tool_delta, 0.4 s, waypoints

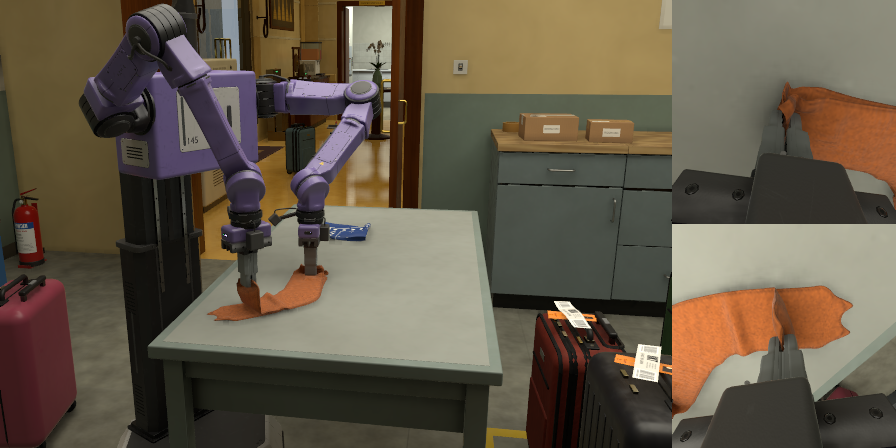R -189 469 1303, 0 100 0, -80 0 -60, 3. L -64 523 1525, 0 100 -1, -8 -1 -100, 6. Base. Camera 682, 0 26 97, 100 0 0

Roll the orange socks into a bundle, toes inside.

R504426506500500483497 L501500503500500500501 B500500500
